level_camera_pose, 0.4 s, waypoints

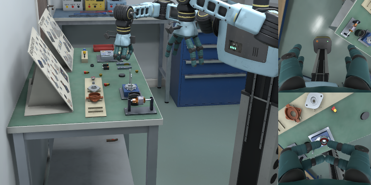R -61 510 1526, 0 100 1, 29 -1 96, 11, tips 19 -14 109, 19 13 110, -19 8 105, -19 -7 105. L 166 384 1212, 0 100 0, -63 0 78, 112, tips 19 66 131, 19 -66 131, -19 -66 131, -19 66 131. Base. Camera 657, 1 40 92, 100 -2 0
R485627631500600501529499596011t500500500i500500500m500500500r500500500 L541596553500600500437500578112t500500500i500500500m500500500r500500500 B500500500

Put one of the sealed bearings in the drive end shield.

R497628623502600501544499590000t500504497i500493495m500501501r500499501
